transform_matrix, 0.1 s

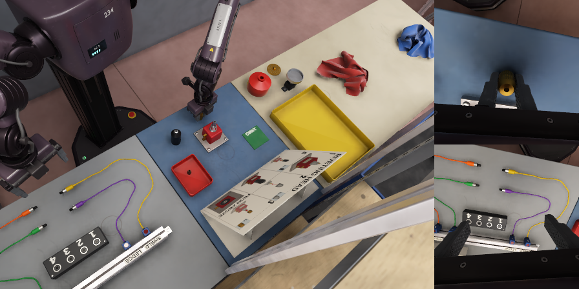R 328 -394 300, 0 0 -100, 0 100 0, 110. L 426 142 17, 0 0 -100, 17 99 0, 23. Base. Camera 745 -398 1061, -16 41 -90, 79 60 13
right matrix: -1.000 0.000 -0.003 0.328 0.000 1.000 0.003 -0.394 0.003 0.003 -1.000 0.300; gripper: 0.110
left matrix: -0.986 0.167 -0.003 0.426 0.167 0.986 0.004 0.142 0.003 0.004 -1.000 0.017; gripper: 0.023
base: 0.000 0.000 0.000

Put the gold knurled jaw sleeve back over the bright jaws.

right matrix: -1.000 0.000 -0.002 0.328 0.000 1.000 0.002 -0.394 0.002 0.002 -1.000 0.300
left matrix: -0.986 0.167 -0.001 0.426 0.167 0.986 0.003 0.141 0.002 0.003 -1.000 0.036; gripper: 0.000
